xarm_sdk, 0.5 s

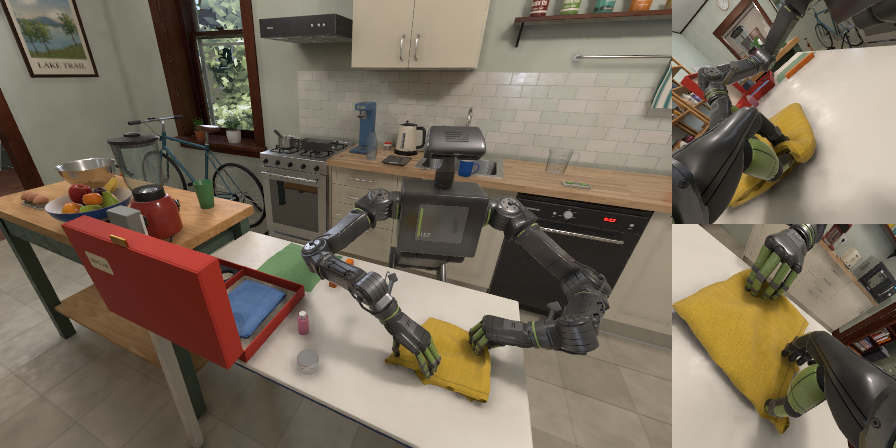R 534 -98 821, 4 9 -100, 33 94 9, 70, tips 15 4 124, 21 89 126, 4 89 125, -13 89 122, -27 92 108. L 461 74 826, -13 -35 -93, 31 87 -38, 3, tips 15 -35 124, 21 -52 126, 6 -52 126, -13 -45 120, -28 -49 109. Base. Camera 1088 -211 1469, -88 -14 -45, -17 99 1
right.set_servo_cartesian([534.3, -98.3, 821.1, 174.6, 0.3, 160.5])
right.set_gripper_position(622)
right.move_thumb(14.8, 4.1, 124.4)
right.move_index(20.8, 89.5, 125.8)
right.move_middle(4.0, 89.1, 125.2)
right.move_ring(-12.9, 89.3, 121.6)
right.move_little(-27.4, 91.5, 108.4)
left.set_servo_cartesian([461.1, 73.9, 825.9, -157.9, -0.1, 160.7])
left.set_gripper_position(22)
left.move_thumb(15.0, -34.6, 123.7)
left.move_index(21.4, -52.0, 126.2)
left.move_middle(6.4, -52.2, 126.3)
left.move_ring(-12.6, -44.8, 120.4)
left.move_little(-27.8, -49.0, 109.2)
base.move(0.0, 0.0, 0.0)

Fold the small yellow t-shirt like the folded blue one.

right.set_servo_cartesian([533.5, -98.1, 817.6, 174.6, 0.4, 160.4])
right.set_gripper_position(623)
right.move_thumb(15.8, 4.2, 125.2)
right.move_index(20.7, 89.7, 125.8)
right.move_middle(4.0, 89.3, 125.2)
right.move_ring(-12.9, 89.5, 121.6)
right.move_little(-27.3, 91.7, 108.7)
left.set_servo_cartesian([461.2, 73.8, 825.3, -157.8, -0.1, 160.7])
left.set_gripper_position(0)
left.move_thumb(20.8, -77.1, 99.2)
left.move_index(17.8, -23.7, 110.5)
left.move_middle(4.6, -37.8, 117.9)
left.move_ring(-11.5, -41.2, 118.4)
left.move_little(-27.6, -49.7, 109.2)
base.move(0.0, -0.1, 0.0)
